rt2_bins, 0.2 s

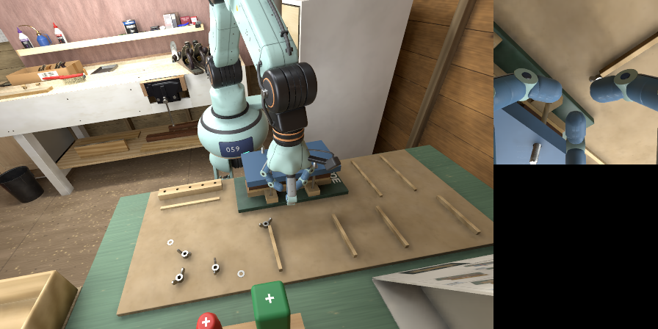R 531 96 123, -1 0 -100, 36 -93 -1, 27, tips 0 -21 133, 19 11 133, -18 11 133. Base. Camera 918 -15 522, -79 4 -61, 14 98 -11

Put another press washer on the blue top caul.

0 149 102 115 128 128 127 207 128 128 128 128 128 128 128 128 128 128 128 128
